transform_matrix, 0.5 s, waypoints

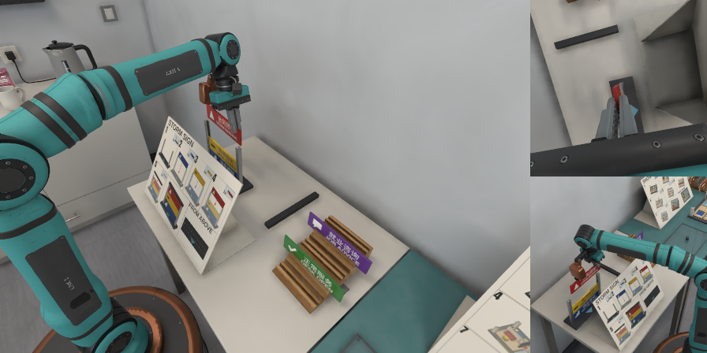R 633 -50 265, -7 -24 -97, -96 29 0, 5. Base. Camera 73 -543 716, 62 42 -66, 58 -82 3
matrix: -0.281 -0.957 -0.072 0.633 -0.927 0.290 -0.239 -0.050 0.250 0.000 -0.968 0.265; gripper: 0.005
base: 0.000 0.000 0.000

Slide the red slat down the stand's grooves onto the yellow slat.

matrix: -0.281 -0.957 -0.070 0.639 -0.928 0.290 -0.234 -0.030 0.244 0.000 -0.970 0.258; gripper: 0.000
